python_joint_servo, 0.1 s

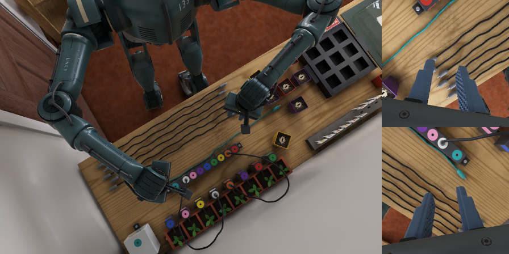R joints 106 26 -96 63 105 -93 -25, 584 -165 240, 4 8 -100, 89 -46 0, 30. L joints 113 37 -105 103 105 -80 24, 461 130 197, 8 -7 -99, -62 -78 1, 30. Torso joints 371. Base. Camera 563 -92 1040, -13 7 -99, 34 94 2
right.servo_j([1.851, 0.450, -1.674, 1.097, 1.826, -1.622, -0.442])
right.gripper.move(0.030)
left.servo_j([1.968, 0.654, -1.830, 1.797, 1.840, -1.394, 0.425])
left.gripper.move(0.030)
torso.move(0.371)
base.move(0.000, 0.000, 0.000)

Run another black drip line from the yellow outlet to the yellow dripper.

right.servo_j([1.855, 0.454, -1.714, 1.075, 1.776, -1.721, -0.571])
left.servo_j([1.957, 0.619, -1.844, 1.747, 1.889, -1.503, 0.310])
